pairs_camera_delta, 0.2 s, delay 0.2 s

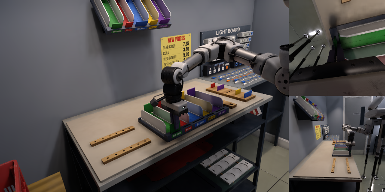R 131 126 806, 13 91 38, -55 -26 80, 4. Base. Camera 484, -9 -93 -36

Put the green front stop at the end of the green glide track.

position x=+4 y=+8 z=+5 rotation rx=-1.6 ry=-2.0 rz=+1.5 grip=-4 | base forward=+0 left=+0 turn_left=+0.0
